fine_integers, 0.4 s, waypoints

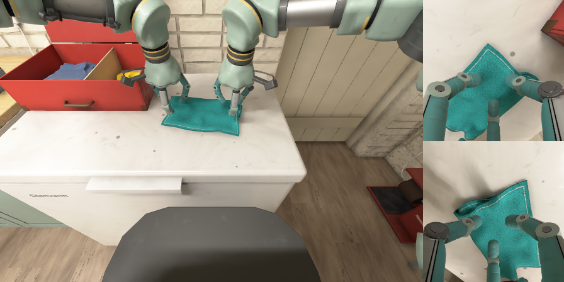R 547 -59 71, 18 3 -98, -47 88 -6, 38, tips 0 -27 147, 24 14 147, -24 13 147. L 554 119 70, 15 -3 -99, 52 85 5, 40, tips 0 28 147, 24 -14 147, -24 -14 147. Base. Head 0 48. Camera 105 0 401, 67 0 -75, 0 -100 0
54657,-5866,7086,-7306,28710,-184,3818,0,-2696,14654,2352,1351,14658,-2364,1342,14655,55369,11862,7000,8071,28728,120,3960,0,2765,14693,2401,-1421,14689,-2415,-1387,14672,0,0,0,5,8386

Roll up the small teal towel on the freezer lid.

53893,-5326,5022,-5765,29098,-432,3002,0,-2210,14541,1810,972,14456,-1764,1078,14529,57103,11926,4772,9888,29111,-179,3792,0,2665,14693,2378,-1317,14687,-2315,-1387,14672,45,-1,0,6,8384
